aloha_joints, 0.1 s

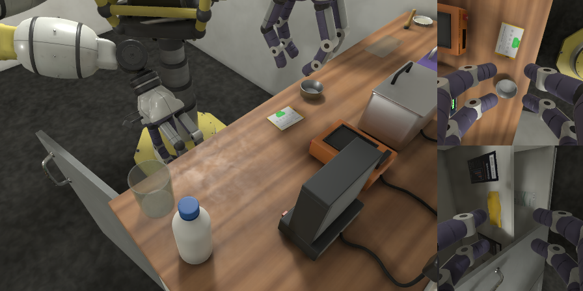R joints 97 12 -106 120 -133 59 76, 578 178 641, 43 48 -77, -51 -57 -64, 75, tips 30 -51 235, 29 50 235, -29 50 235, -29 -50 235. L joints -31 114 65 126 -62 103 -65, 463 466 947, 6 9 -99, -53 -84 -11, 44, tips 29 35 235, 29 -35 234, -29 -34 235, -29 35 235. Torso joints 374. Camera 1130 353 1361, -65 -9 -75, -12 99 -1
[-0.544, 1.985, 1.138, 2.201, -1.088, 1.792, -1.138, 0.22, 0.029, 0.035, 0.235, 0.029, -0.035, 0.234, -0.029, -0.034, 0.235, -0.029, 0.035, 0.235, 1.700, 0.208, -1.848, 2.091, -2.326, 1.030, 1.327, 0.37, 0.030, -0.051, 0.235, 0.029, 0.050, 0.235, -0.029, 0.050, 0.235, -0.029, -0.050, 0.235, 0.374]

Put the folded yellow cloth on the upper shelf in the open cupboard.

done
